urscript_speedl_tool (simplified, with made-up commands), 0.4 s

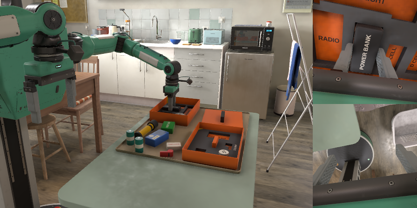R -244 219 627, 0 100 0, -38 0 -93, 110. L 82 471 1390, 0 100 0, -35 0 -94, 44. Base. Camera 510, 0 31 95, 100 0 0

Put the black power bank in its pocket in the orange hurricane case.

right: speedl(in_tool([0.000, 0.000, 0.000, 0.00, 0.00, 0.00]), a=5)
right: rq_move(0)
left: speedl(in_tool([-0.001, 0.000, 0.008, 0.00, 0.00, 0.00]), a=5)
left: rq_move(165)
set_base([0.000, 0.000, 0.000])
